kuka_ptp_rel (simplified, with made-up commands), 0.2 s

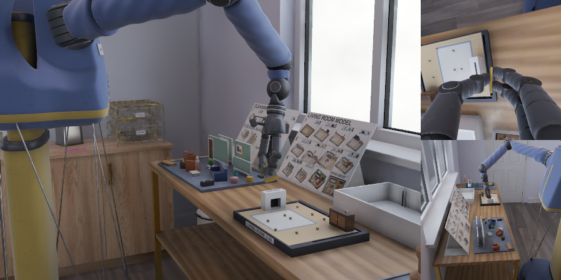R joints 105 45 -129 103 -77 5 55, 678 -428 140, -19 -21 -96, -1 98 -22, 0, tips 0 -11 176, 15 10 178, -15 11 178. Torso joints 809. Base. Camera 196 -1858 508, 20 96 -18, 98 -20 -2

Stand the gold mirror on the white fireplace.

PTP_REL {A1 1.15, A2 1.81, A3 -2.27, A4 1.66, A5 1.06, A6 -3.72, A7 -5.54}
GRIP(0.5)
